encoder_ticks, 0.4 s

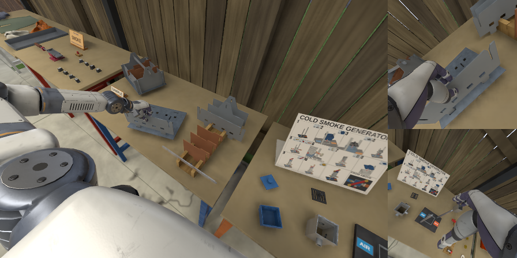R joints -43 80 89 118 93 -99 18, 363 -467 508, 0 0 -100, 100 0 0, 96, tips 15 -12 123, 21 106 124, 4 106 125, -13 107 122, -28 104 102. L joints 67 91 -103 95 77 -13 14, 458 550 125, 8 -2 -100, -100 -1 -8, 0, tips 15 -40 124, 20 -55 125, 4 -52 125, -13 -48 122, -27 -49 109. Torso joints 809. Head 33 50. Camera 115 43 716, 54 35 -77, 54 -84 0
1557,2956,3061,3393,3102,927,2256,96,15,-12,123,21,106,124,4,106,125,-13,107,122,-28,104,102,2813,3087,874,3125,2925,1903,2208,0,15,-40,124,20,-55,125,4,-52,125,-13,-48,122,-27,-49,109,809,2422,2617

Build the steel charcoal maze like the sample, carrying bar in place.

1558,2954,3062,3393,3102,927,2254,96,15,-12,123,21,106,124,4,106,125,-13,107,122,-28,104,102,2802,3077,868,3115,2904,1920,2231,0,13,-56,117,20,-45,121,5,-47,123,-12,-46,121,-28,-50,110,809,2422,2617
